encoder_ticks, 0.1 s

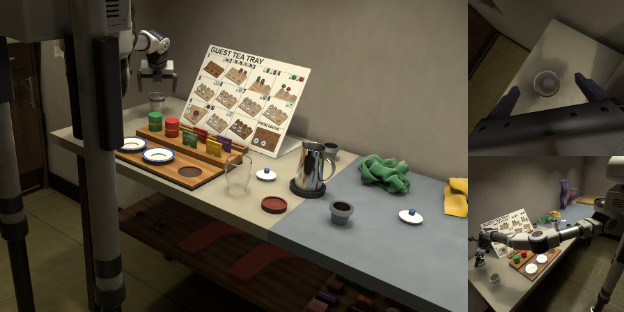R joints -63 85 94 56 112 61 -45, 864 459 99, 35 35 -87, 71 -70 1, 110. Torso joints 682. Base. Camera -327 -719 611, 75 51 -42, 59 -80 7
1332,3020,3120,2685,3322,2744,1535,110,682,0,0,2048

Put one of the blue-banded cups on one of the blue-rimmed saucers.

1338,3000,3130,2669,3332,2723,1535,86,682,0,0,2048
